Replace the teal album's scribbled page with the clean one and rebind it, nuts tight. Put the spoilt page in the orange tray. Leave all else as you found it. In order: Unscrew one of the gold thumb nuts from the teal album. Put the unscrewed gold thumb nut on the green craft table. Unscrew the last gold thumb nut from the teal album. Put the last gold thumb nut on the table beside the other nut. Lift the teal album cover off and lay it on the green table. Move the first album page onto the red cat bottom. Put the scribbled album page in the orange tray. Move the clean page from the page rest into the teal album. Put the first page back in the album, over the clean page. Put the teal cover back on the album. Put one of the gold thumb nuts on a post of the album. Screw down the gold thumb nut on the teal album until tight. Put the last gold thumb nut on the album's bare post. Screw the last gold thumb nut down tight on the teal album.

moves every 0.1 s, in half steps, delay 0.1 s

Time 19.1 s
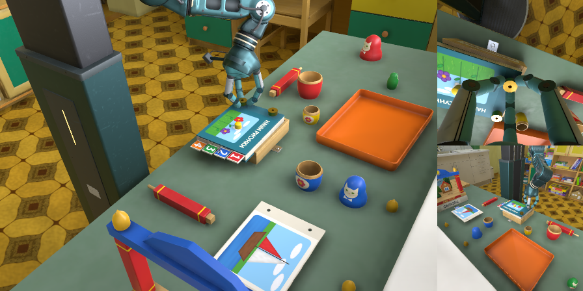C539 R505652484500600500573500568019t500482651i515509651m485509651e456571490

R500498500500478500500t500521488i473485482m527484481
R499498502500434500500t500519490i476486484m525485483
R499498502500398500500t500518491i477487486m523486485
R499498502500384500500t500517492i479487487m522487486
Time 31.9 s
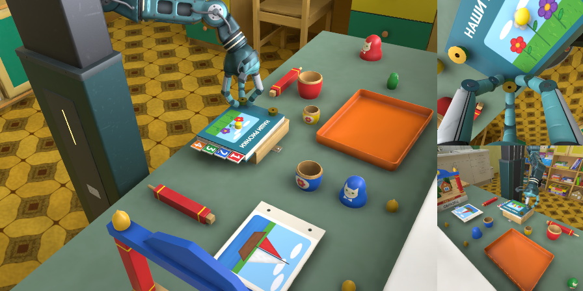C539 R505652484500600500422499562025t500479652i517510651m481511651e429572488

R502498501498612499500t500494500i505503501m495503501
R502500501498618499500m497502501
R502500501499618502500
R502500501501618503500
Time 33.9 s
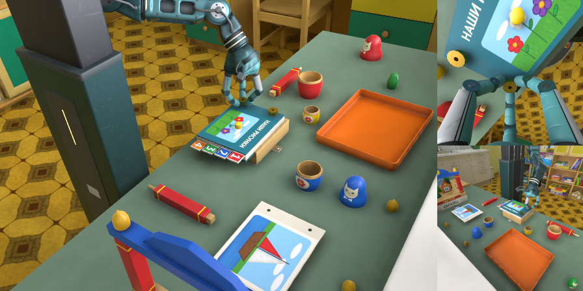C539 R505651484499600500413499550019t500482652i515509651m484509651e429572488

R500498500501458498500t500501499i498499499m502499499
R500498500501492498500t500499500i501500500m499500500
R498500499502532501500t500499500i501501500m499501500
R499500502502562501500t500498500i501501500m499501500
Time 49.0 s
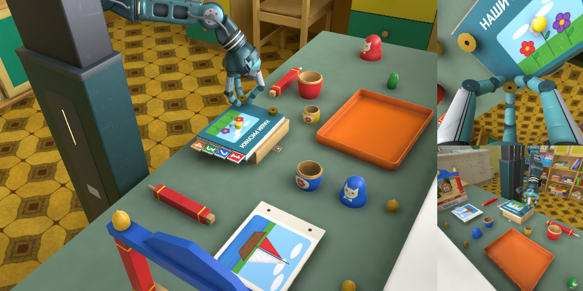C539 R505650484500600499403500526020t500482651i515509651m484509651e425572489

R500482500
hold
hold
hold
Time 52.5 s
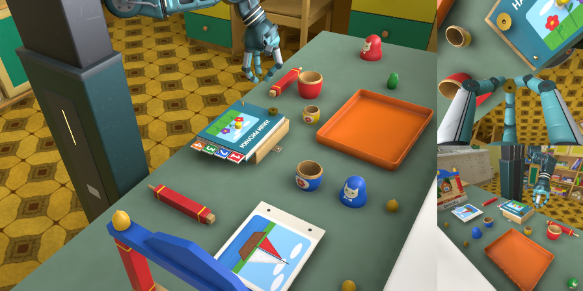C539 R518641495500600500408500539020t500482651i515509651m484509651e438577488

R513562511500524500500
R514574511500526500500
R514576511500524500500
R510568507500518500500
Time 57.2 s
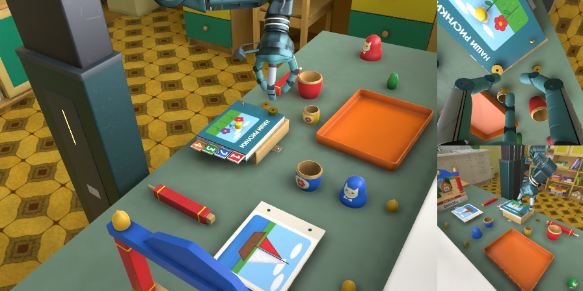C539 R526641476500600500531499595041t500471653i525514653m476514653e466573490

R494508471499534502500
R495506482500522500500
hold
hold
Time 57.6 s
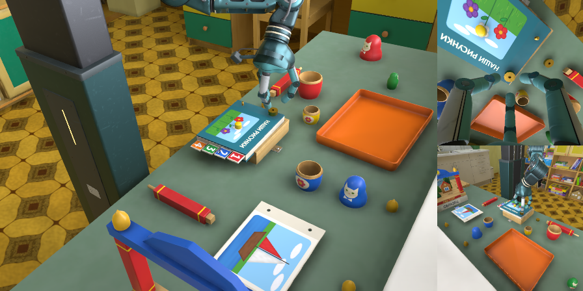C539 R524643469500600501555499583041t500471653i525514653m476514653e469571487

hold
hold
R500502500499506502500
R500504500499512502500
R500506500500522500500
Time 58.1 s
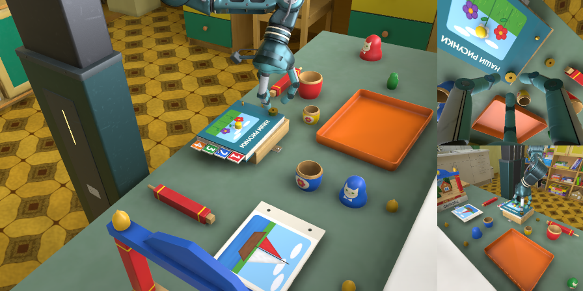C539 R524643469500600500557500582041t500471653i525514653m476514653e470571487

R500508500500530500500
R500510500500536500500
R500512500500538500500
R499512502500540500500
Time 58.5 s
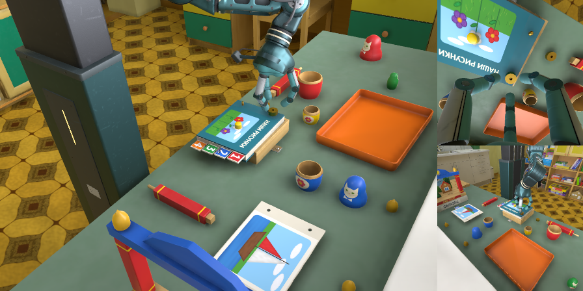C539 R524645469500600500572500570041t500471653i525514653m476514653e473570486

R501512503500540500500
R500512500500540500500
R500510500500538500500
R500508500500538500500
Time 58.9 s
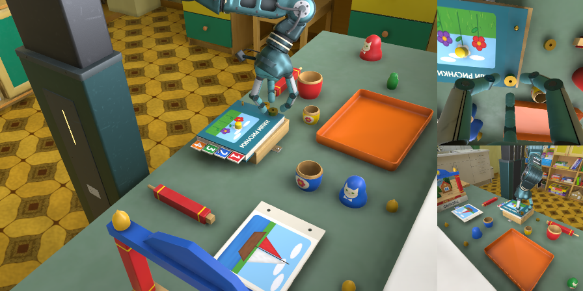C539 R524647469500600500589500547041t500471653i525514653m476514653e478568485

R500506500500540500500
R500506500500540500500
R500506500500540500500
R500504500500538500500
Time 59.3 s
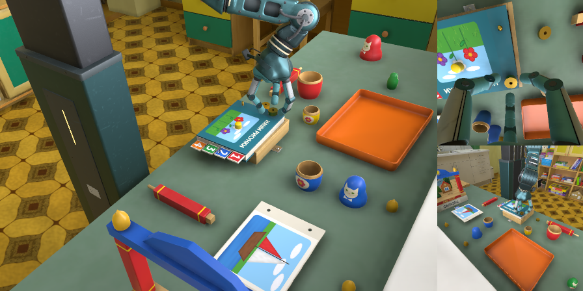C539 R524649469500600500598500520041t500471653i525514653m476514653e481566483

R500504500502538501500
R500504500500540500500
R500506500500540500500
R499506502500538500500
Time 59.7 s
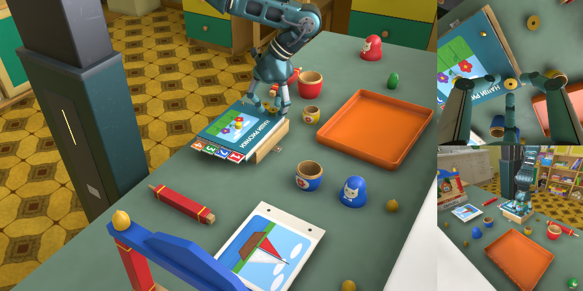C539 R524650469500600499599500488041t500471653i525514653m476514653e483564480

R500504500500538500500
R500504500500538500500
R500504500500536500500
R500504500501526498500
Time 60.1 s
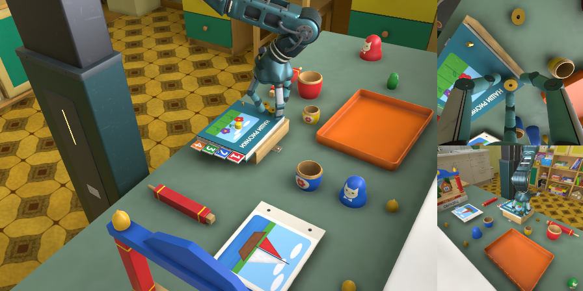C539 R524651469500600499594500465041t500471653i525514653m476514653e483564478

R500504500501516498500
R500502500502508501500
hold
R500500500500500500500
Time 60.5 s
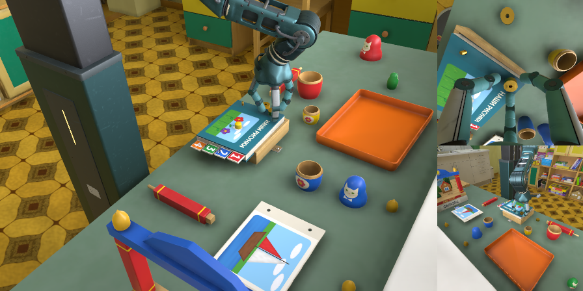C539 R524652469500600500588500452041t500471653i525514653m476514653e483564477

R500500500t500503500i497498500m503498500
Rt500509500i492496500m508496500
Rt500510500i492495500
Rt500508497i490494496m510494496
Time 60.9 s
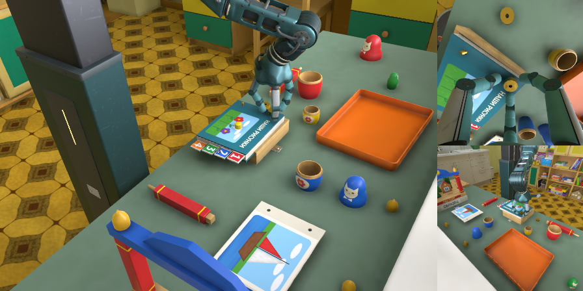C539 R524652469500600500588500452035t500474653i523513653m478513653e483564477

Rt500502500i498499500m502499500
Rt500502499i497498499m502499499
Rt500512495i485491492m514492493
Rt500522489i473484482m526485483
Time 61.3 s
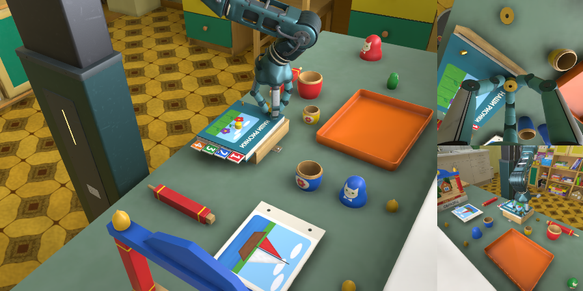C539 R524652469500600500588500452023t500481652i518510653m483510652e483564477

R500500500500492500500t500526485i467481476m531482477
R500498500500454500500t500523487i471483479m528484480
R500498500500412500500t500517491i477487486m522487486
R499498502500388500500
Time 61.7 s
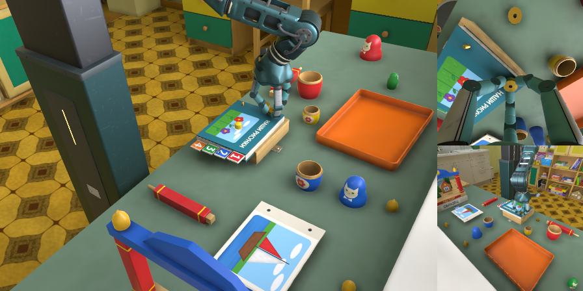C539 R524652469500600500596500471019t500483651i516509652m485509651e484564478

R499498502500382500500
R499500502500382500500t500520489i474485482m525486483
R497500501500382500500t500522487i471483479m527484480
R497500501500382500500t500525485i469482476m530483477
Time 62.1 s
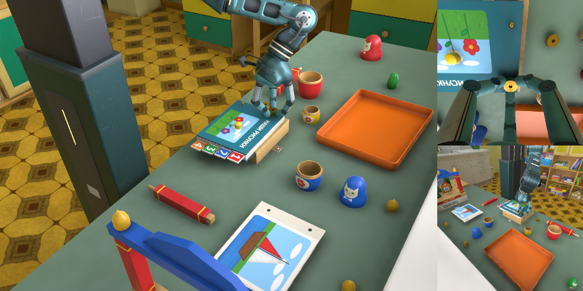C539 R524652469500600500586500551019t500483651i516509652m485509651e481566484

R497500501500382500500
R497500501500382500500t500524486
R496500500501382498500i469482477
R496500500501382498500
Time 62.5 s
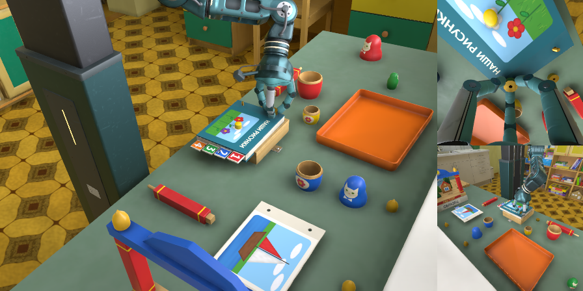C539 R525652469499600500519500598019t500483651i516509651m485509651e468572488

R496500500501388498500t500519490i476486484m524486484
R496500500501426498500t500507497i491495496m509495496
R496500500501472498500t500499500i501500500m499500500
R497500501500536500500t500499500
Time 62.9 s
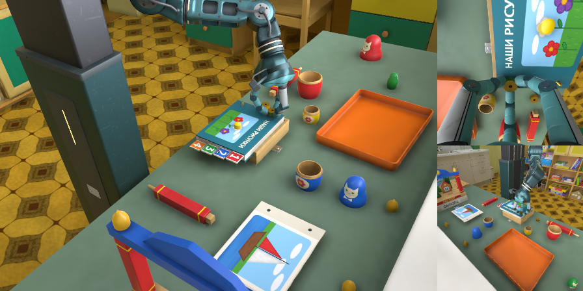C539 R524651469500600500457500590021t500482652i517510652m484509652e453576488

R499502502500588500500t500499500i501501500m499501500
R499502502500614500500t500499499i502501499m499501499
R499500502500618500500t500496500i505503500m496502500
R502498501500618500500t500494500m495503500
